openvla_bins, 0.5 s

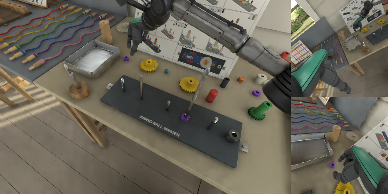R -56 -182 515, -32 66 68, -29 -75 59, 21, tips 15 22 124, 15 71 125, 6 44 74, -10 40 66, -21 39 60. L -448 -131 164, 9 64 77, -44 72 -55, 96, tips 15 12 123, 21 -106 124, 4 -106 125, -13 -107 122, -28 -104 102. Base. Head 0 34. Camera 354, 0 -61 -79

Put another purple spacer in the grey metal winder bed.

120 130 138 128 128 128 55 128 128 128 128 128 128 128 128 128 128 128 128 128 128 128 128 128 128 128 128 128 255 128 128 128 128 128 128 128 128 128 128 128 128 128 128 128 128 128 128 128 128
